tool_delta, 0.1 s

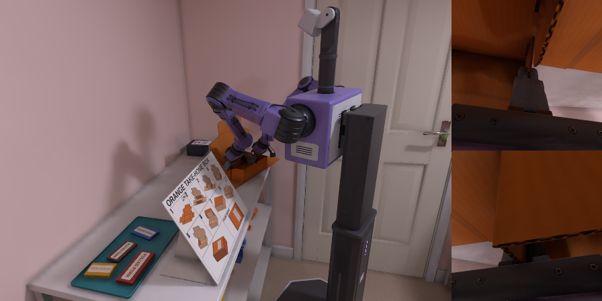R 132 646 1576, -39 87 30, -62 0 -79, 6. L -21 606 1403, -42 84 34, -63 0 -78, 2. Base. Camera 671, -1 34 94, 100 4 0

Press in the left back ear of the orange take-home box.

R501499503500499500494 L500500501500500500499
